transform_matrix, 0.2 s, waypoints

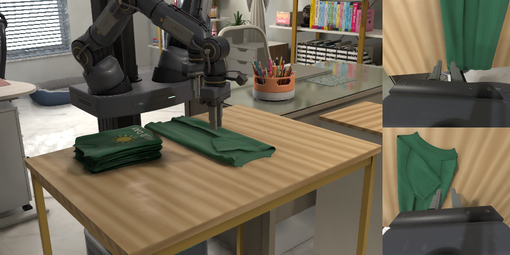R 599 -71 108, 0 0 -100, 39 -92 0, 22. L 301 96 114, 0 0 -100, -18 -98 0, 22. Base. Camera 1578 -885 531, -76 56 -32, 60 80 -3
right matrix: 0.919 0.393 -0.002 0.599 0.393 -0.919 -0.002 -0.071 -0.002 0.001 -1.000 0.108; gripper: 0.022
left matrix: 0.985 -0.175 0.000 0.301 -0.175 -0.985 0.000 0.096 0.000 0.000 -1.000 0.114; gripper: 0.022
base: 0.000 0.000 0.000

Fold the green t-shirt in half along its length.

right matrix: 0.878 0.480 -0.003 0.605 0.480 -0.878 -0.002 -0.073 -0.003 0.001 -1.000 0.107
left matrix: 0.956 -0.294 -0.001 0.333 -0.294 -0.956 0.000 0.098 -0.001 0.000 -1.000 0.117
